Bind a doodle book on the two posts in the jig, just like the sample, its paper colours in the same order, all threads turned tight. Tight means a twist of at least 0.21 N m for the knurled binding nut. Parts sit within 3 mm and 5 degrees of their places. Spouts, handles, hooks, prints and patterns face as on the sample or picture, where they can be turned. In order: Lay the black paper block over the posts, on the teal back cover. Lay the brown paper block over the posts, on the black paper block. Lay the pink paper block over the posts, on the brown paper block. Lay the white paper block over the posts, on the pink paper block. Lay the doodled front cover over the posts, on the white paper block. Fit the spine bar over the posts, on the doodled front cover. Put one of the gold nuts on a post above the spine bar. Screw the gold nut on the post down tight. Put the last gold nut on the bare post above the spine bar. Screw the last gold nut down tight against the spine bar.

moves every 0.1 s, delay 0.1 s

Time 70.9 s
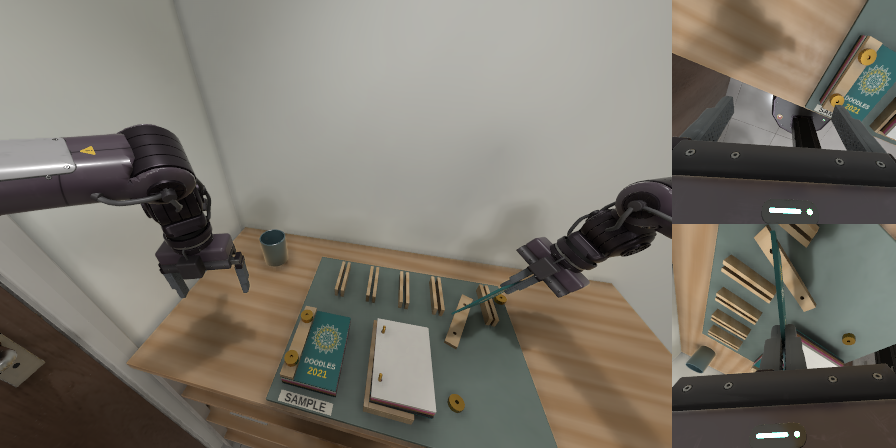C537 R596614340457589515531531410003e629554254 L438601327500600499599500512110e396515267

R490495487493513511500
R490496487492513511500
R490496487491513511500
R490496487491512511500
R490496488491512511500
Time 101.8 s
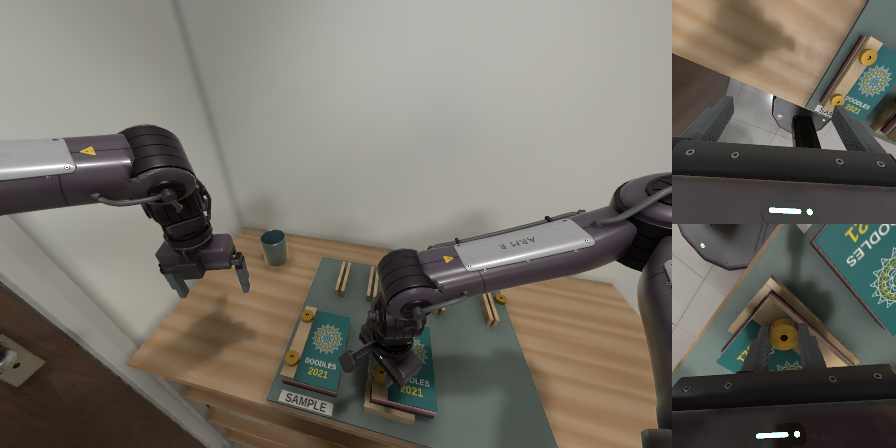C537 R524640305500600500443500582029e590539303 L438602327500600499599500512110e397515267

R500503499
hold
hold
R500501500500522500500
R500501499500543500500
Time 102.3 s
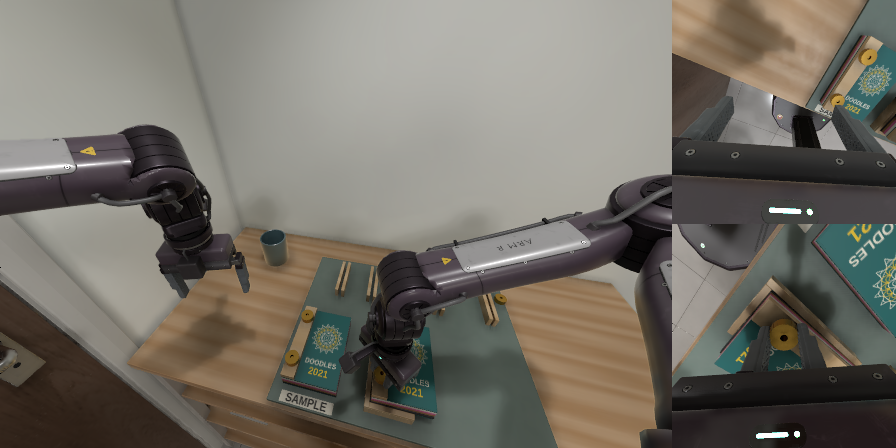C537 R524641305500600500454500589029e590540303 L438602327500600499599500512110e397516267

R500501499500551500500e500506501
R500501499500552500500
R500501499500553500500
R500501499500552500500
R500501499500552500500
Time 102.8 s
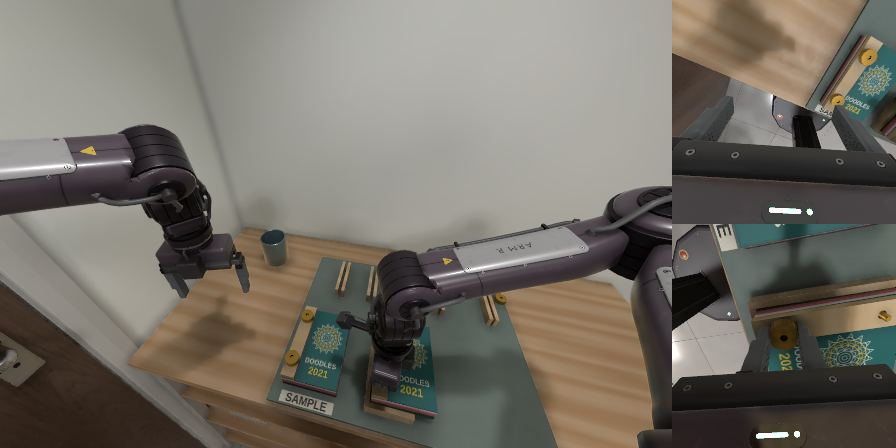C537 R524641305500600500546500589029e592544303 L438601327500600499599500512110e397515267

R500501499500553500500e500505501
R499501499500553500500e498494501
R499501499499552500500
R499501499500552501500e501503500
R500500499500553501500
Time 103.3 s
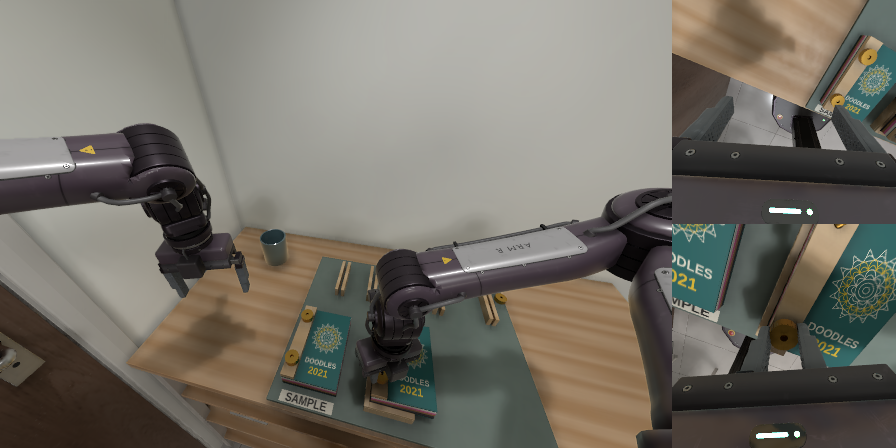C537 R524640305500600500599500511029e592544303 L438601327500600499599500512110e397515267

R499500499500553501500e500499500
R499500499500552500500e498494501
R499500499500552500500
R500500499500552501500
R500500499500552501504e500503500
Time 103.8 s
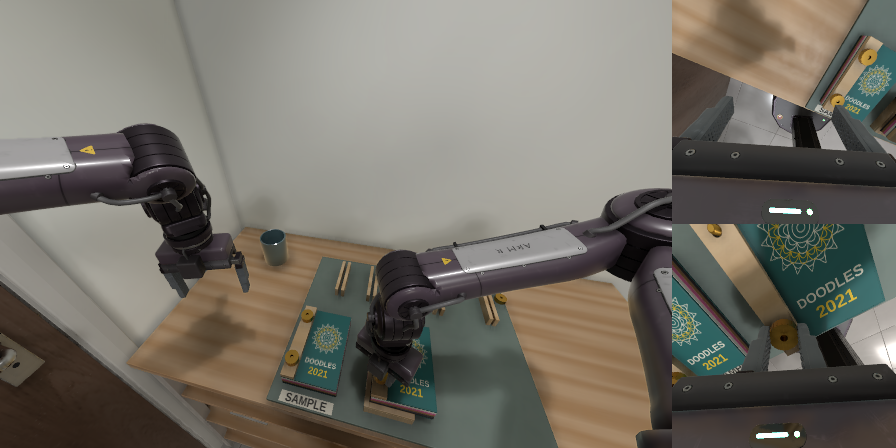C537 R524640305500600500564500423029e592545303 L438601327500600499599500512110e397515267

R500500499500552500500e497493501
R500500499500552500500
R500500499500551500500e499504501
R500500499500551501500
R500500499500552500500e497497501
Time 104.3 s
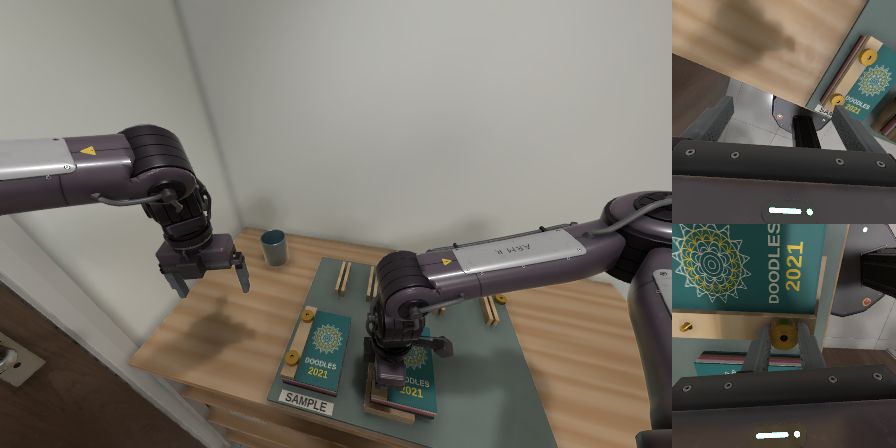C537 R524641305500600500473500404029e592546303 L438602327500600499599500512110e397516267

R500500499500552500500e496494501
R500500499500551500510
R500500499500552500509
R500500499500549500500e500506501
R500500499500530500500
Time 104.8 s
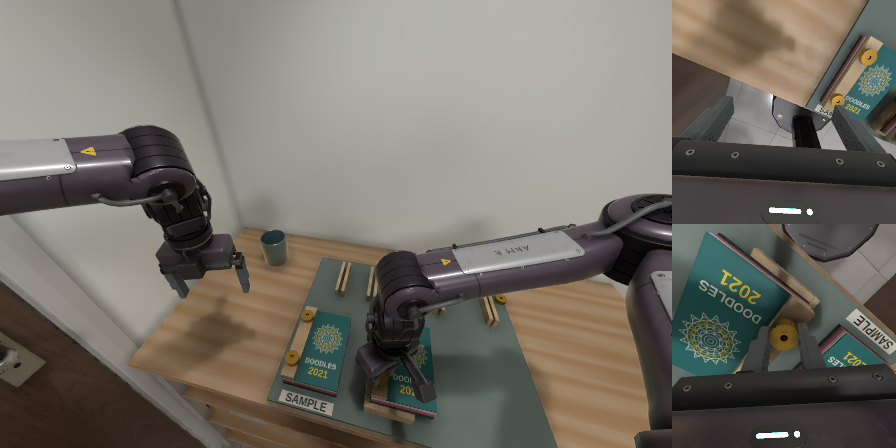C537 R523641305501600500405501467029e591546303 L438602327500600499599500512110e397516267

hold
hold
R500499498500500500500
hold
hold
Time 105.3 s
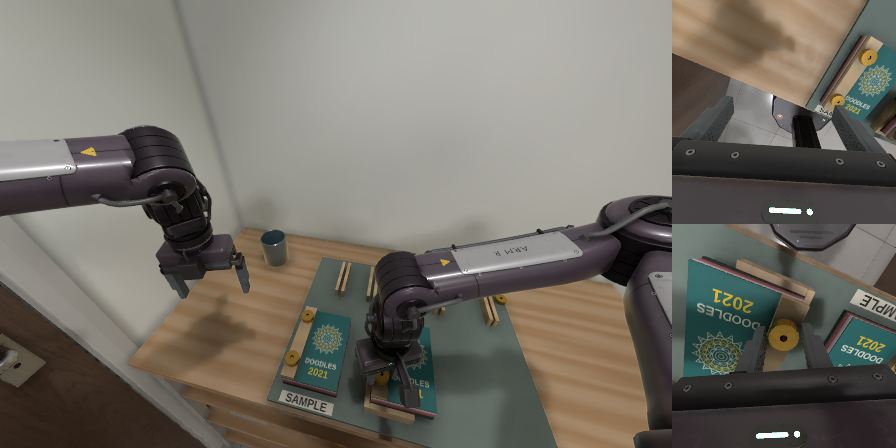C537 R523641304501600500403501476038e591546303 L438602327500600499599500512110e397516267

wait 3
R501500500
hold
R501500499
hold
hold
R500499499500477500500
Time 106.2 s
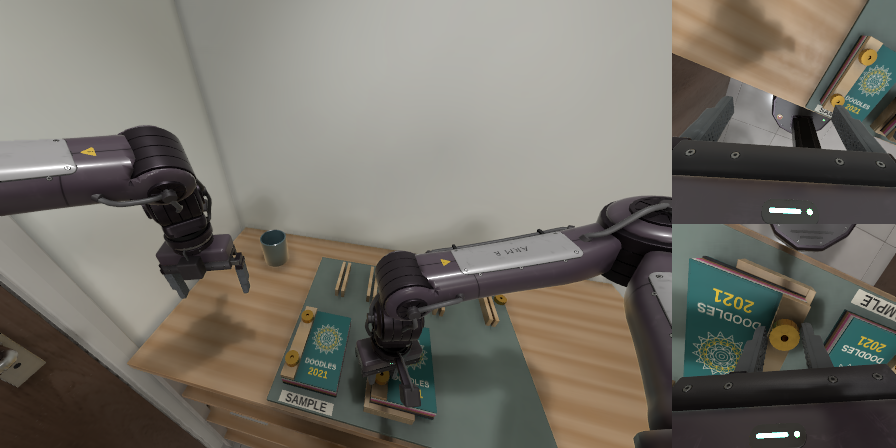C537 R524641305501600500403501476038e592546303 L438602327500600499599500512110e397516267

R500499499500454500500e500494500
R500500498500446500500
R501500498500445500500e498492500
R500499499500445500500
R500499499501445500500
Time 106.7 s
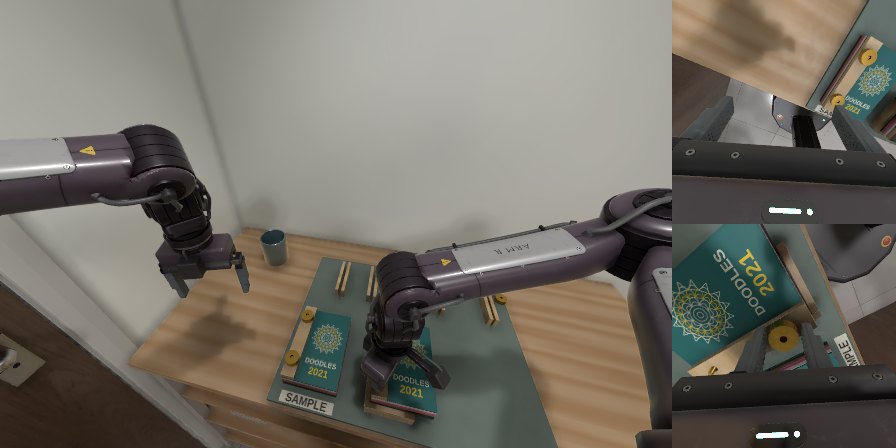C537 R524641304500600500455500411038e591543303 L438601327500600499599500512110e397515267

R500499499500445500500e498492500
R501500499500445500500
R500499500500445500500e497491500
R500499499500445500500
R500499499501445500500e496491500
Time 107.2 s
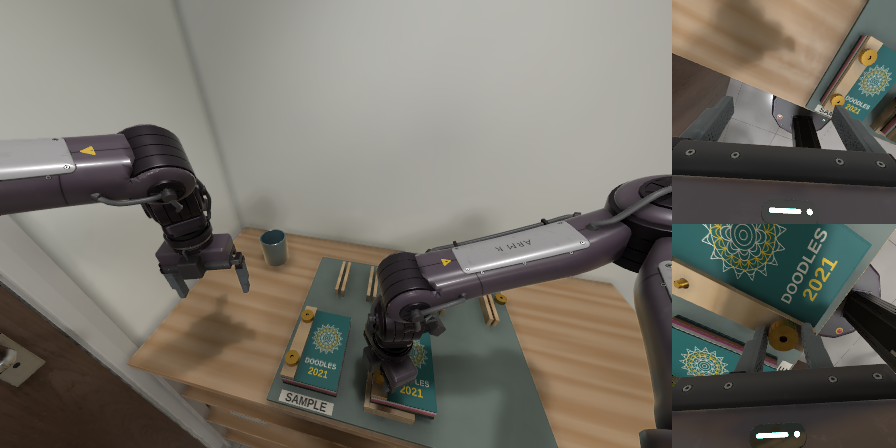C537 R524641305500600500554500416038e589538303 L438601327500600499599500512110e397515267

R500500498500445500500
R501499499500445500500
R501499499500445500500e496491499
R500499499500445500500
R500500499500445500500e494491500
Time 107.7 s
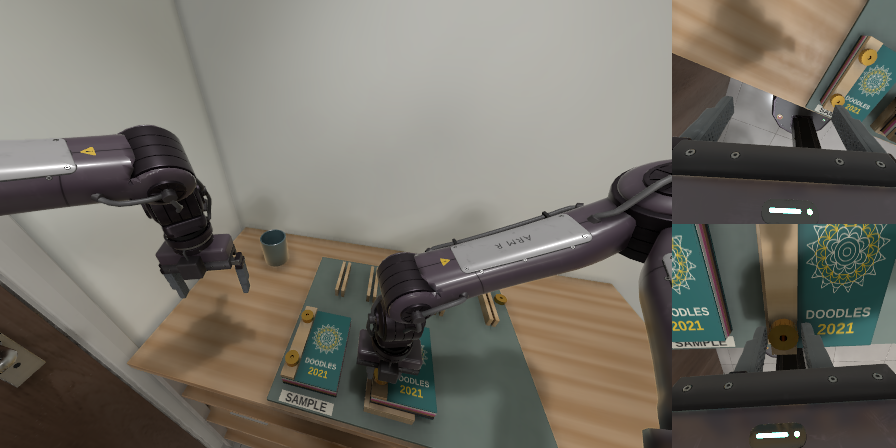C537 R524641305500600500600500504038e587533302 L438602327500600499599500512110e397515267

R500500499500445500500
R500499498500445501500e495489498
R501499499500445501500
R501499499500445500500e498498500
R500499499501445500500
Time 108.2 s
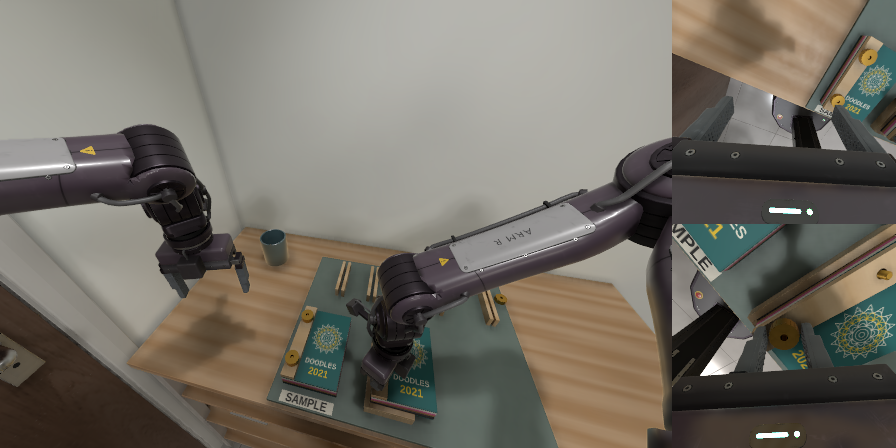C537 R524641305500600499547501588038e585529302 L438601327500600499599500512110e397515267

R500500499500445500500
R500500499500445500500e500503502
R500499499500445500500e503507502
R501499499500446500500
R501500499500445500495
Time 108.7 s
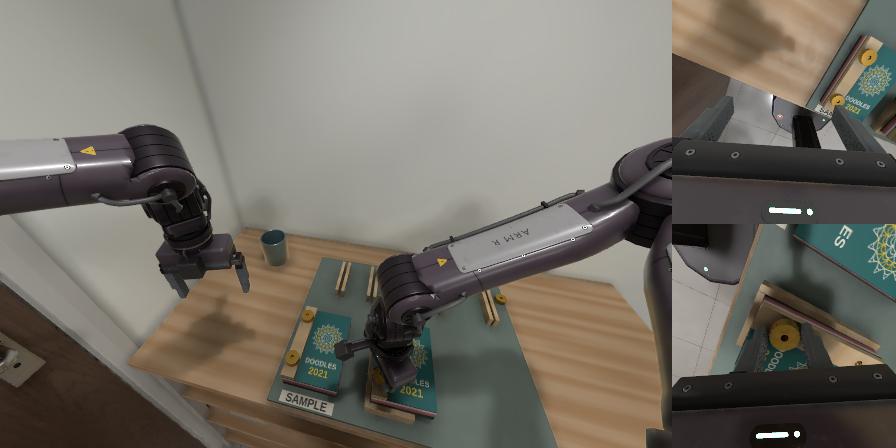C537 R524641304500600500448501585038e585529302 L438602327500600499599500512110e397515267

R500499499500445500500e492489499
R500499499500449500495
R500499499500468500500
R501500498500489500500
R501500499500498500495
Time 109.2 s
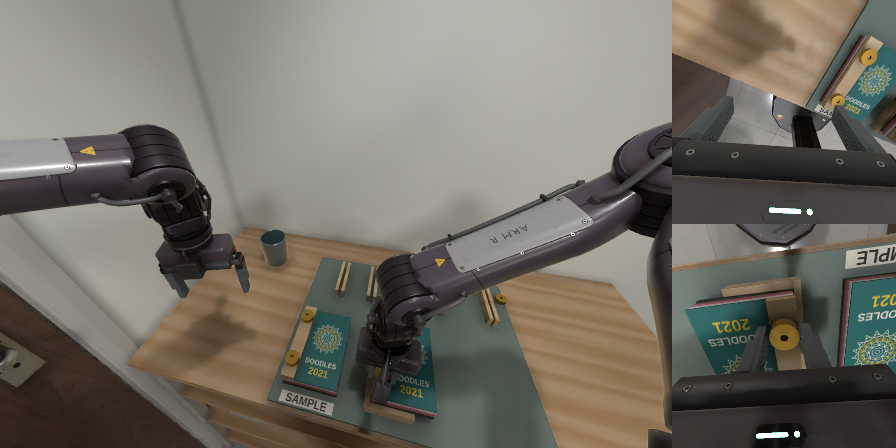C537 R524641305501600500402501521033e582525301 L438602327500600499599500512110e397515267

hold
hold
hold
hold
R501499499500500500495
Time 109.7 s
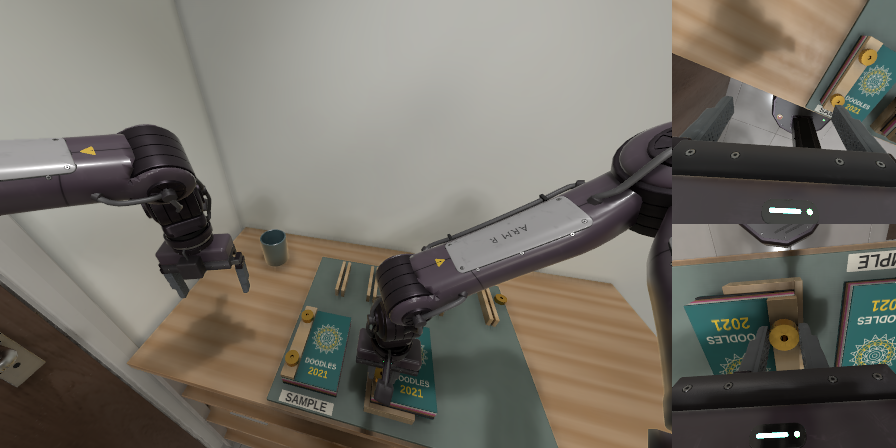C537 R524641305501600500402501521031e582525301 L438602327500600499599500512110e397515267

hold
R500499499501500500495
hold
hold
R500499499500523500504
R500499499500546500500
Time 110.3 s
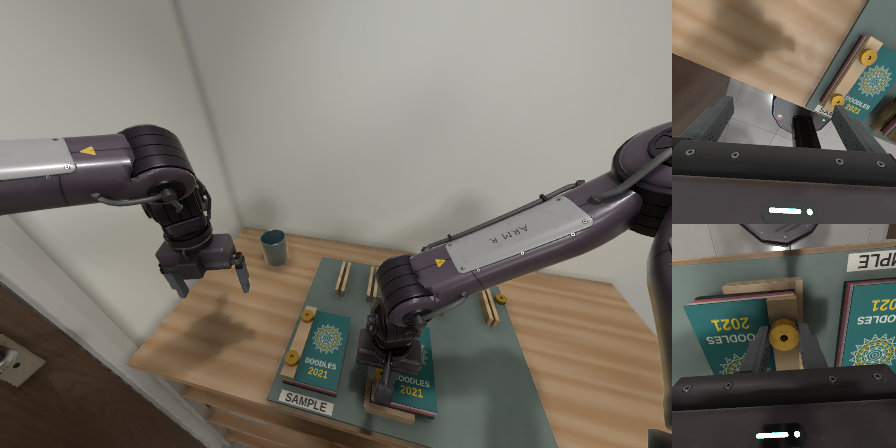C537 R524641304501600500403501525031e582526302 L438601327500600499599500512110e397515267

R501499499500554500500e507508501
R501499499500554500500
R501499499500554500500
R500499499500554500500
R500499498500554500500e505510502
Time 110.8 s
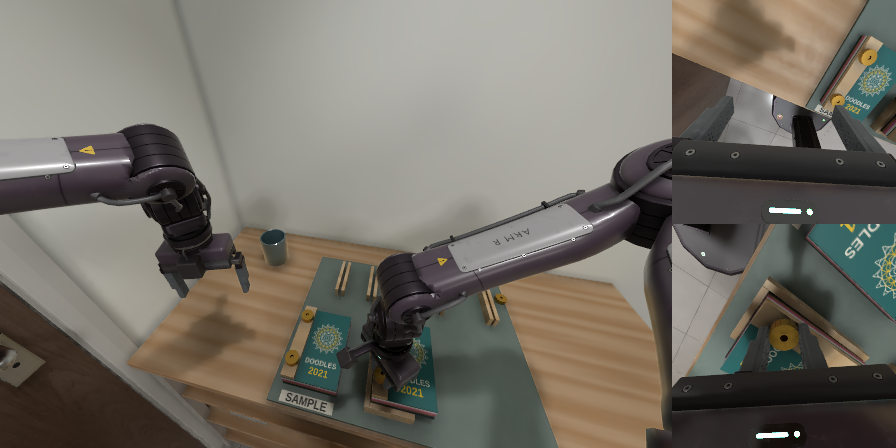C537 R524641305500600500470501595031e586532302 L438601327500600499599500512110e397515267

R500499498500555500500
R500499498500555500500e504508501
R500499499500554500500
R500499499500554500500
R500499499500554500500e504509501
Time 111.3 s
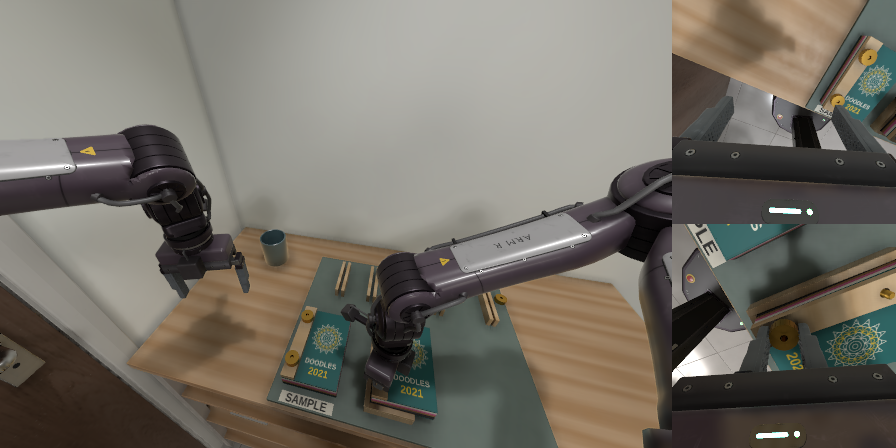C537 R524641304500600499566500575031e589537303 L438602327500600499599500512110e397515267

R500499499500554500500
R500499499500555500500e504506500
R500499499500555500500
R500499499500554500500
R500499499500554500500e502507501
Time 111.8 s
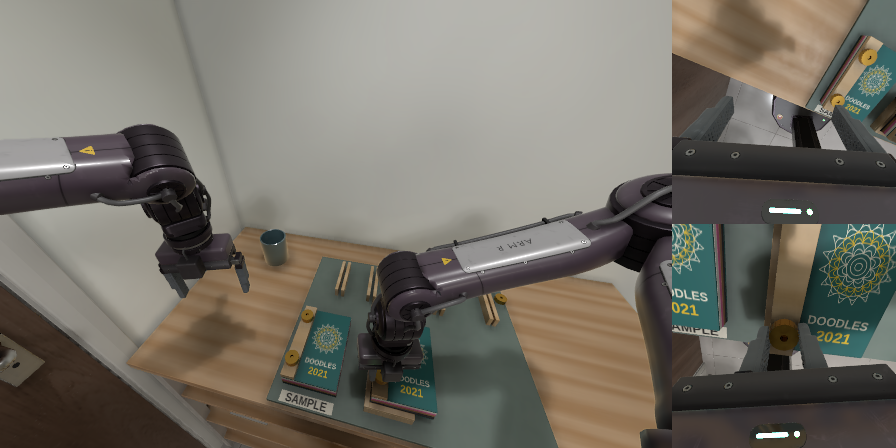C537 R524641305500600500598500482031e591541303 L438601327500600499599500512110e397515267

R501499498500554500500
R501499498500555500500
R501499499500555500500e502506500
R500499499500554500500
R500499499500554500500e499503501
